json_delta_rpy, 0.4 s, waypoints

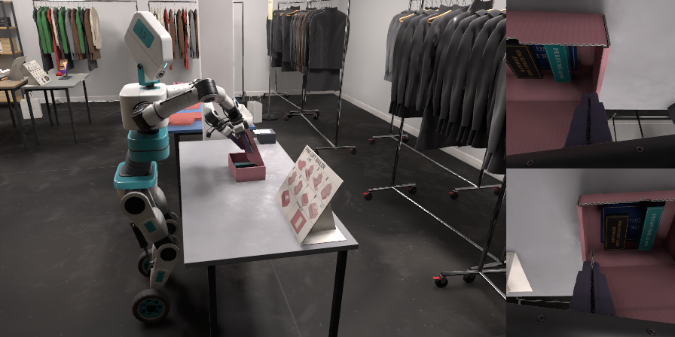R 550 -89 950, 37 1 -93, 15 99 7, 2. L 543 112 901, 66 8 -75, -19 98 -7, 2. Base. Camera 193 -1927 1628, 19 90 -38, 98 -20 1

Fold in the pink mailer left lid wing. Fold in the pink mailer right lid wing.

{"right": {"position": {"x": -16.1, "y": -1.6, "z": -14.5}, "rotation": {"roll": -0.9, "pitch": -9.1, "yaw": 2.1}, "grip": 0.19}, "left": {"position": {"x": -7.5, "y": 3.5, "z": -15.4}, "rotation": {"roll": 1.9, "pitch": -9.3, "yaw": -3.2}, "grip": 0.00}}
